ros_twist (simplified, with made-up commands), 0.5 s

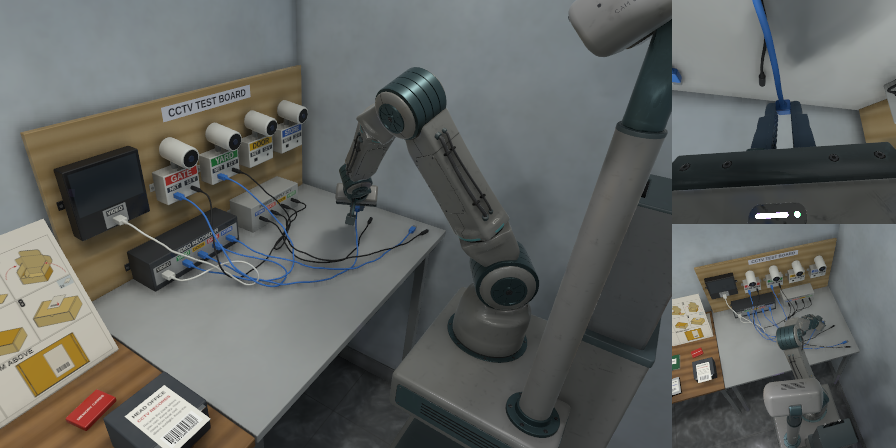R 533 -205 96, 33 -60 -73, 87 49 -1, 14. Base. Camera -84 785 717, 49 -71 -51, -81 -59 3

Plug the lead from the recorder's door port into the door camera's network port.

twist: {linear: {x: 0.151, y: 0.074, z: 0.069}, angular: {x: 0.01, y: 0.01, z: 0.72}}
gripper: {position: 0.000}
cmd_vel: {linear: {x: 0.000, y: 0.000}, angular: {z: 0.000}}
